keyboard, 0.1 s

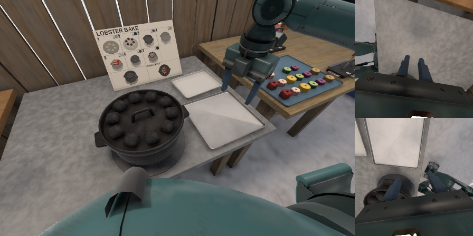R 171 273 336, 0 100 1, 69 1 -73, 70. L -470 318 198, 0 100 1, -42 -1 91, 24. Base. Camera 526, 0 75 66, 100 0 0

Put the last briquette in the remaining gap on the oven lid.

R> d8 f3 s3
